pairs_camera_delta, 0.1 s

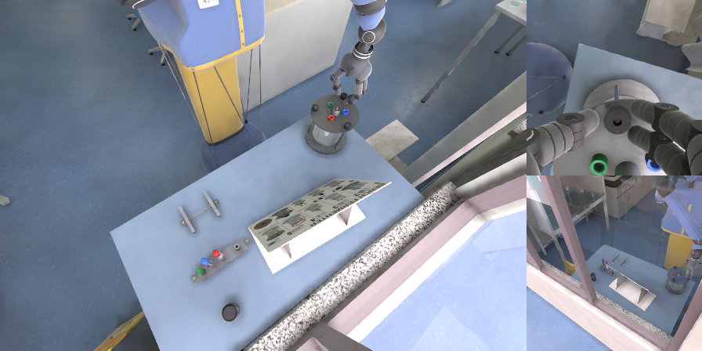R 320 -323 959, -1 42 91, 73 62 -27, 30, tips 0 -27 176, 15 26 178, -15 26 178. Base. Camera 922, 0 -43 -90

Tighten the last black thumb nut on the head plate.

position x=+1 y=+0 z=-1 rotation rx=+0.0 ry=+0.7 rz=+0.5 grip=-8 thumb thumb_x=+0 thumb_y=+4 thumb_z=+0 index index_x=+0 index_y=-4 index_z=+0 middle middle_x=+0 middle_y=-6 middle_z=-1 | base forward=+0 left=+0 turn_left=+0.0
